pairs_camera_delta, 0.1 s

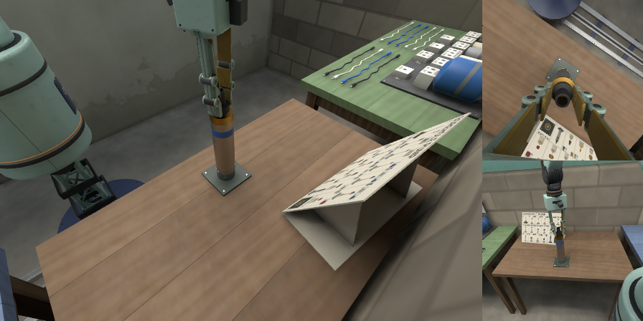R -50 -143 531, 0 67 74, 41 -68 61, 42. Camera 584, 0 -67 -74

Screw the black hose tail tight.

position x=+0 y=+0 z=+0 rotation rx=+0.0 ry=+2.8 rz=+3.1 grip=-8
